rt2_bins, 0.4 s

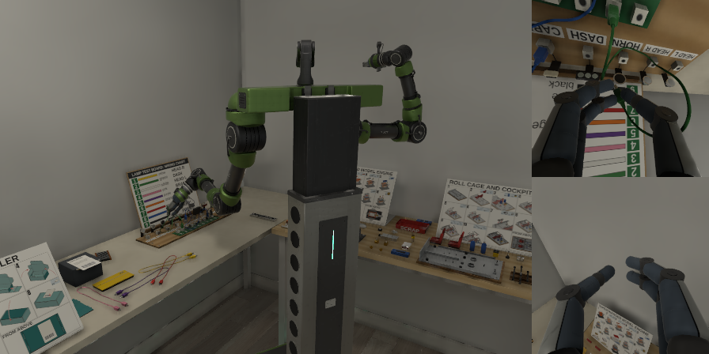R 299 -550 821, 86 -50 -13, -49 -87 8, 15, tips 0 -16 145, 12 16 147, -12 15 147. L 666 390 104, 38 43 -82, -63 77 11, 6, tips 0 9 145, 12 -17 146, -12 -10 145. Base. Camera -1254 802 804, 86 -43 -26, -45 -89 -1

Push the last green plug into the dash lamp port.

0 128 128 128 128 128 128 225 128 128 128 128 128 128 128 128 128 143 105 131 150 160 88 255 128 128 128 128 128 128 128 128 128 128 128 128
